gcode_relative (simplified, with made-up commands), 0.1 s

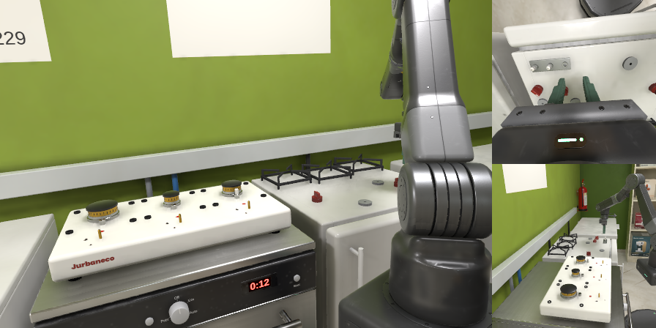R 347 -457 967, 0 1 -100, 26 97 1, 34. Base. Camera -159 528 1215, 80 -56 -23, -58 -81 -7

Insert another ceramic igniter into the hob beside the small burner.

G91 G1 X-7.5 Y-17.9 Z-12.8
